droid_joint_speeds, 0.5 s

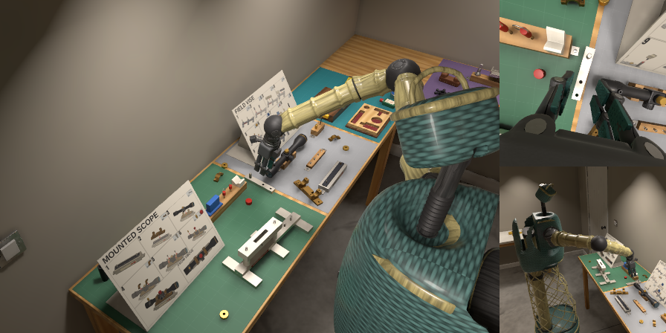R joints 114 64 39 102 86 51 -138, 724 -498 122, 19 -2 -98, -9 -100 0, 41. Torso joints 830. Base. Camera 46 705 1347, 39 -63 -66, -85 -53 1

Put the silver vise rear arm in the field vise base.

[-0.04, -0.01, -0.01, -0.02, -0.01, -0.04, 0.01, 0.64, 0.000, 0.000, 0.000, 0.000]
